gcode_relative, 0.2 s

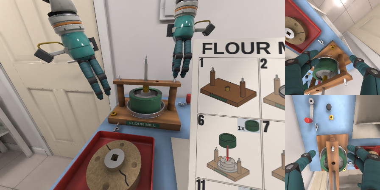R 496 -223 1009, -1 1 -100, -92 39 1, 80, tips 0 -53 145, 12 44 145, -12 45 146. L 502 39 963, 9 -22 -97, 93 37 0, 79, tips 0 54 146, 12 -44 145, -12 -42 144. Base. Head -14 24. Camera 198 -23 1066, 88 -23 -41, -25 -97 0

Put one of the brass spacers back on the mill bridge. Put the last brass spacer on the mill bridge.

T1 G91 G1 X-8.3 Y-20.9 Z-7.3 A0.0 B0.0 C0.0 S62.8
T1 M100 (thumb) 0.0 5.3 -0.8
T1 M100 (index) 0.0 -8.6 -9.7
T1 M100 (middle) 0.0 -8.7 -10.3
T2 G91 G1 X3.7 Y-7.6 Z-21.3 A2.9 B1.7 C0.0 S61.0
T2 M100 (thumb) 0.0 -5.6 -1.1
T2 M100 (index) 0.0 7.2 -9.2
T2 M100 (middle) 0.0 8.1 -8.6
